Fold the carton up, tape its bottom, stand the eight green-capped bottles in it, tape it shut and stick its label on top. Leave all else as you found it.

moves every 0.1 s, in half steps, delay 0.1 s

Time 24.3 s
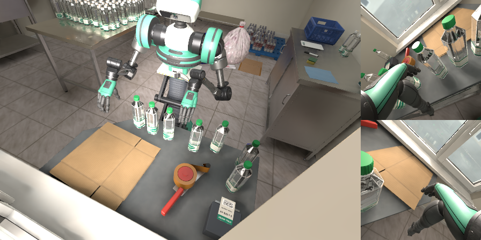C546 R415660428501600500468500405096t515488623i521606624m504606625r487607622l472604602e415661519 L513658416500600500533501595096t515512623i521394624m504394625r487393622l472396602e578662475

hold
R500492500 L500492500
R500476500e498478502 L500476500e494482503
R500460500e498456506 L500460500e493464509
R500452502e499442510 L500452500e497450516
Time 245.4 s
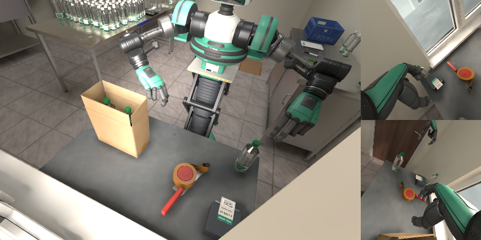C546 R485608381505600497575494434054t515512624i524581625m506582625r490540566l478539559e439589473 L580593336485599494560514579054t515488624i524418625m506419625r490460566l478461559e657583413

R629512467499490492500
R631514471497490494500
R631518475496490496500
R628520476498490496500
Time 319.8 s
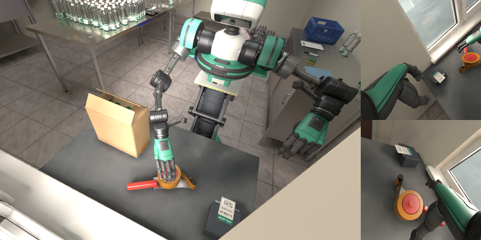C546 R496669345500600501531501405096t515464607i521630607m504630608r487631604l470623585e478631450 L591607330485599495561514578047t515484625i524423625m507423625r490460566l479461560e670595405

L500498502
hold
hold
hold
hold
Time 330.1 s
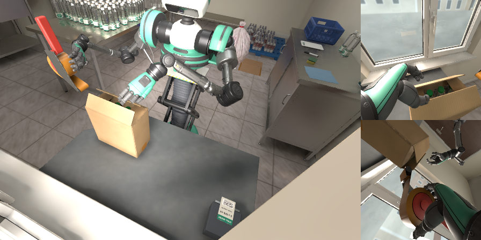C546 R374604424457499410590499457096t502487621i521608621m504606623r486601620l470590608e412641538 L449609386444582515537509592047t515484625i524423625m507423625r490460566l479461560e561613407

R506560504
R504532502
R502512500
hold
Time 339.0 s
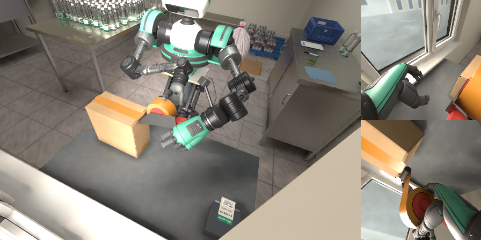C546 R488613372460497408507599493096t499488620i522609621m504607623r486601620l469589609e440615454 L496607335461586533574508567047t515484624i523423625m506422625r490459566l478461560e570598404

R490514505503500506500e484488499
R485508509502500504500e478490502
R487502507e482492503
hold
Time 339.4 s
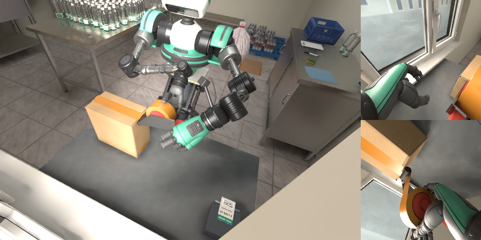C546 R487616372461497408504600495096t499490621i522609621m504607623r485600620l469587609e438613454 L496607335461586533574508567047t515484624i523423625m506422625r490459566l478461560e570598404

hold
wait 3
L498498504
L496498504
hold
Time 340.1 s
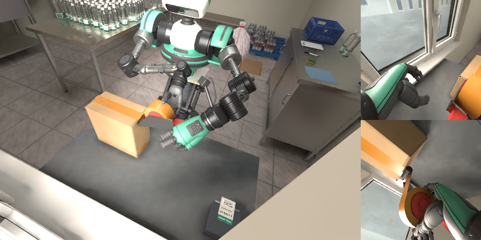C546 R486616372461497408505600495096t500491621i521609621m503607623r485600620l469586609e437613454 L496607335461586533574508567047t515484624i523423625m506422625r490459566l478461560e570598404

hold
hold
R498506502502500504500
R500516500
R500522500501502506500
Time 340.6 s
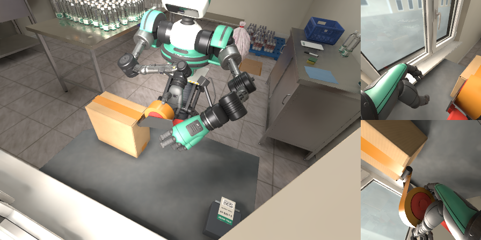C546 R487617372461497408504600495096t500491621i521609621m503607623r485600620l469586609e437613454 L496607335461586533574508567047t515484624i523423625m506422625r490459566l478461560e570598404

R498522500501502506500
R498522500
R498522500502500504500
R498522502502500504500
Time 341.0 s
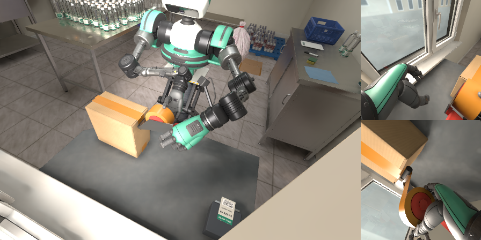C546 R487621372461497408501600496096t500491621i521609621m503607623r485600620l469586609e438614455 L496607335461586533574508567047t515484624i523423625m506422625r490459566l478461560e570598404

R498520502502500504500
R498512502
hold
hold
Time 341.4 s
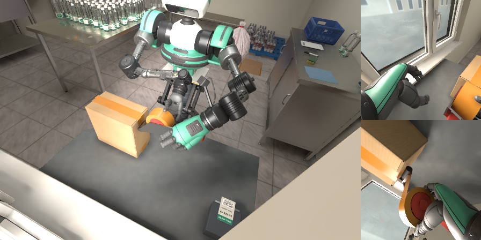C546 R487625372461497408500600497096t500491621i521609621m503607623r485600620l469586609e438616455 L496607335461586533574508567047t515484624i523423625m506422625r490459566l478461560e570598404

R521488492498502498500
R540472481497502492500e532464477
R542444481493500487500e520436472
R523422490491500483500e496422478
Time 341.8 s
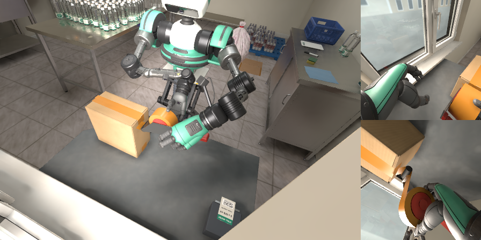C546 R492622370460497408503600495096t500491621i522609621m504607623r486600620l470586609e441613453 L496607335462586533574508567047t515484624i523423625m506422625r490459566l478461560e570598404

R502404500492500481500e475416486
R483400511490500479500e460424495
R452410524488500475500
R425426536484500471500
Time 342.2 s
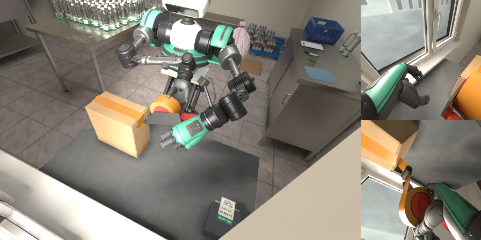C546 R492604370460497408516598489096t500491621i522609621m504607623r486600620l470586609e438597450 L496607335461586533574508567047t515484624i523423625m506422625r490459566l478461560e570598404

R402438546483500466500
R391446551481500464500
R385458555481500464500
R383470555481500464500
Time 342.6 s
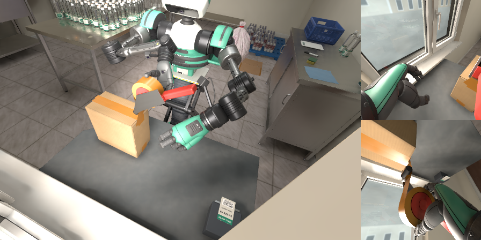C546 R473593379460496409539590479096t500491621i522609621m504607623r486600620l470586609e419598459 L496607335461586533574508567047t515484624i523423625m506422625r490459566l478461560e570598404

R383480555481502462500
R383486555481502462500
R381490556481502462500
R381492558481500464500
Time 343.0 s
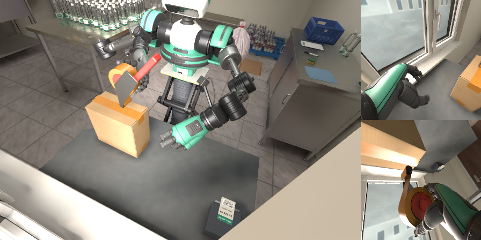C546 R450589389458496409560574469096t500491621i522609621m504607623r486600620l470586609e399606480 L496607335461586533574508567047t515484624i523423625m506422625r490459566l478461560e570598404

R381498558481500464500
R383504557481502464500
R383508555481502464500
R387508555481500464500
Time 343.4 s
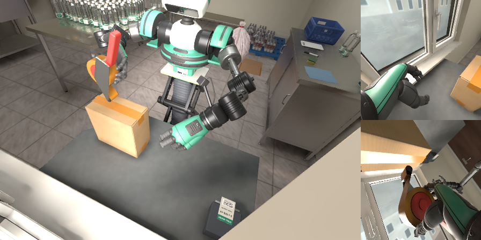C546 R423590402457496410578548460096t500491621i522609621m504607623r486600620l470586609e387602523 L496607335461586533574508567047t515484624i523423625m506422625r490459566l478461560e570598404

R398508550483500468500
R408506545484500473500
R416508541486500475500 L502500500
R418514539488500477500
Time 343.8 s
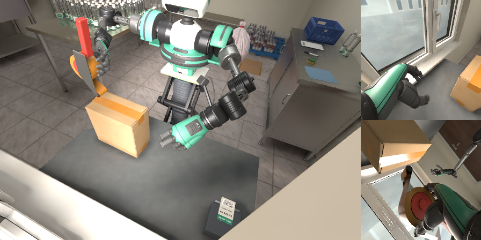C546 R406592410456496411585529456096t500491621i522609621m504607623r486600620l470586610e389583544 L496607335461586533574508567047t515484624i523423625m506422625r490459566l478461560e570598404

R420518540490500479500
R418524539490500479500
R414528541490500479500
R429544534491500483500
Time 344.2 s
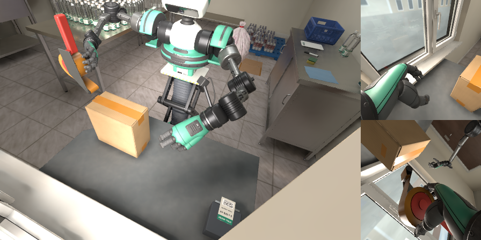C546 R387597419455496411589510455096t500491621i522609621m504607623r486600620l470586610e395580556 L496607335461586533574508567047t515484624i523423625m506422625r490459566l478461560e570598404

R452564522493500487500
R479580508495500492500
R494582501497502494500
R508566495
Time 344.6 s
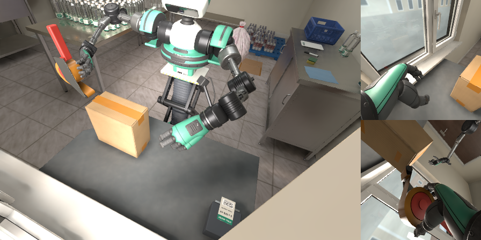C546 R381610422455496411589502455096t500491621i522609621m504607623r486600620l470586610e394582555 L496607335461586533574508567047t515484624i523423625m506422625r490459566l478461560e570598404

R521544492
R531524487
R533516487
R527506490
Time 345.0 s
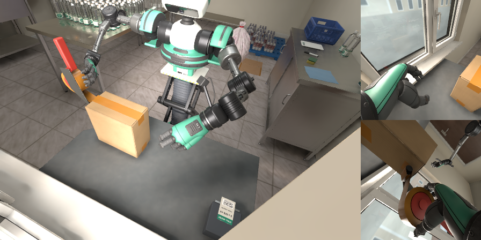C546 R385619420454496411589502454096t500491621i522609621m504607623r486599620l470586610e392585551 L496607335461586533574508567047t515484624i523423625m506422625r490459566l478461560e570598404

R512500495
hold
hold
hold
R506488499
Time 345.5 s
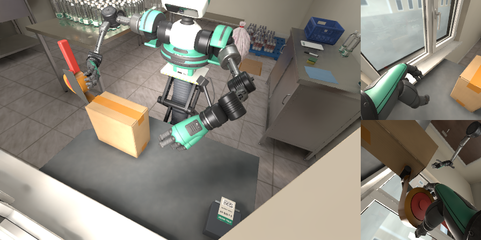C546 R386620419454496411589503454096t498490621i523608621m505606623r486599620l470586610e392586551 L496607335462586533574508567047t515484624i523423625m506422625r490459566l478461560e570598404

R506478499
R506472499
R506472500
R506472500
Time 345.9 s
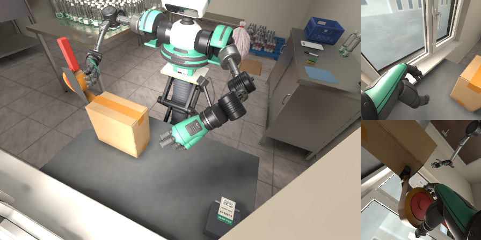C546 R387617419454496411589503454096t497490621i523608622m505606623r486599620l471586610e392585552 L496607335462586533574508567047t515484624i523423625m506422625r490459566l478461560e570598404

R506472500
R506472499498498500500r501490501l504493501
R506474499r501488501l504491501
R506480500l504490501
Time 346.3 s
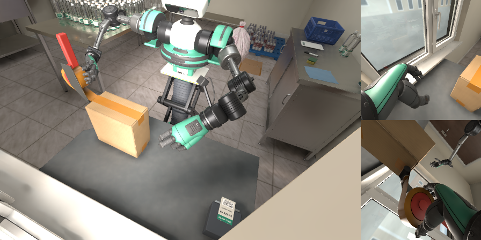C546 R387612419455496411589504455096t497490621i523608622m505606623r486599620l471585610e393584553 L496607335462586533574508567047t515484624i523423625m506422625r490459566l478461560e570598404

R504488500500500498500r501487501
R504494500l504490501
Rt500536503
hold
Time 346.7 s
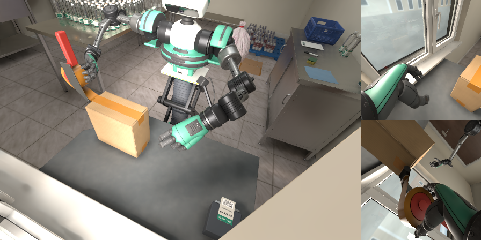C546 R387611419455496411589504454096t498490621i523608622m505605623r486597621l471584610e393584553 L496607335462586533574508567047t515484624i523423625m506422625r490459566l478461560e570598404

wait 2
Re500512504
hold
R504496500e502522504 Le498500500
Re500518504
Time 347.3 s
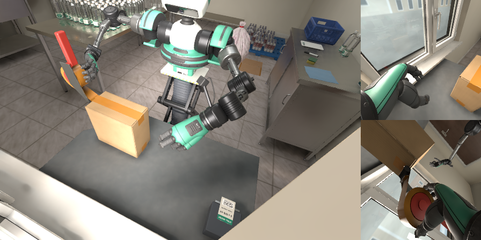C546 R387611419455496411589504455096t498490621i523608622m505605623r486597621l471583610e393585554 L496607335462586533574508567047t515484624i523423625m506422625r490459566l478461560e570598404

Re502520504
Le504496500
Re504520504 Le504494500
R500490502 L508494503498500500500
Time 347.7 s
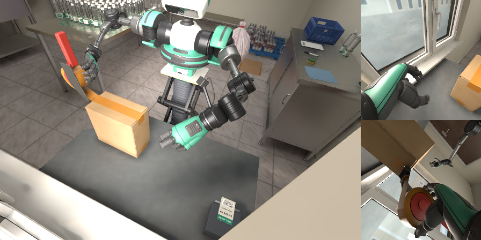C546 R387611419455496411589504455096t498490621i523608622m505605623r486597621l471583610e394588554 L496607335462586533574507567047t515484624i523423625m506422625r490459566l478461560e570599403

R483478511 L535502519493496493500
R469460515 L565498534485490487500
R474438494504500494500 L598496550477484482500
R495432467511502493500 L608496559474484480500
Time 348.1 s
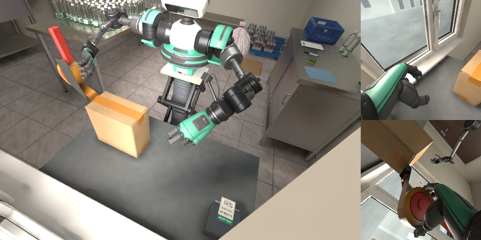C546 R383606420455497411589504455096t500490621i523608622m504605623r486597621l471583610e395589556 L504607339465591525571508570047t515484624i523423625m506422625r490459566l478461560e579600406

R510448453511502493500 L586496551477488482500
R512476455508502495500 L555498533487492487500
R509494459508502495500 L536500521493494491500
R509498461508502495500 L533500519493496491500
